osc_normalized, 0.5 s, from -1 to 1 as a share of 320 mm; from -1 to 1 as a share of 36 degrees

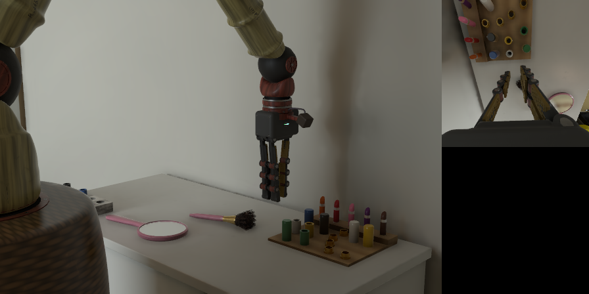R 683 2 100, 0 0 -100, -100 -1 0, 25. Base. Camera -308 -874 477, 67 71 -21, 73 -69 -1

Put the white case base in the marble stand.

[0.040, -0.117, -0.067, 0.000, 0.000, 0.000, 0.62, 0.000, 0.000, 0.000]
